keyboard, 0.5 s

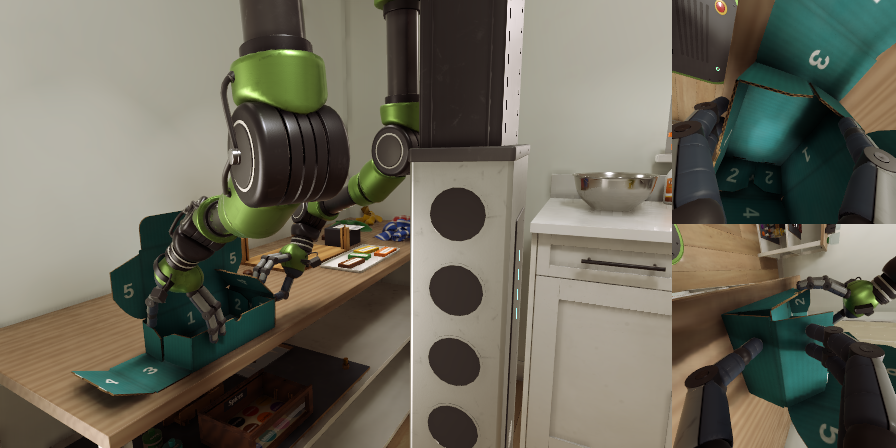R -175 321 927, -52 37 -77, -21 -93 -31, 47, tips 0 -33 145, 12 32 147, -12 31 146. L -305 335 760, -7 98 19, -98 -10 20, 123, tips 0 71 144, 12 -66 147, -12 -71 145. Base. Camera 407, -1 18 98, 100 3 0

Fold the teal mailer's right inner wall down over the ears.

R> a6 f3 s5 i12 l8 L> x15
